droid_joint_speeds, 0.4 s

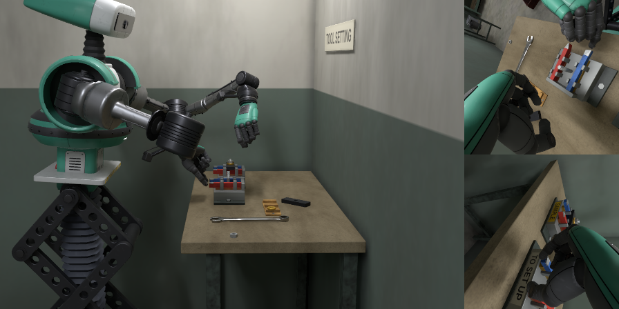R joints 76 27 -100 129 23 -60 16, 335 99 58, 57 -1 -82, 1 100 -1, 23, tips 15 20 124, 15 74 125, 6 43 74, -10 40 66, -22 39 59. L joints 58 43 -40 99 89 -95 -74, 480 161 156, 29 5 -95, 38 91 17, 12, tips 18 -28 106, 18 -66 108, 6 -43 74, -10 -40 66, -22 -39 59. Torso joints 306. Base. Camera 374 -1639 442, 3 98 -17, 100 -3 0

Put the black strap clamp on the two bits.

[0.30, 0.03, 0.34, -0.03, 0.75, -0.13, 0.01, 0.75, 0.000, 0.000, 0.000, 0.000, 0.000, 0.000, 0.000, 0.000, 0.000, 0.000, 0.000, 0.000, -0.001, 0.000, 0.003, -0.39, 0.40, 0.39, 0.44, 0.08, 0.50, -0.28, 0.87, 0.000, 0.000, 0.000, 0.000, 0.000, 0.000, 0.000, 0.000, 0.000, 0.000, 0.000, 0.000, 0.000, 0.000, 0.000, -0.002, 0.000, 0.000, 0.000]
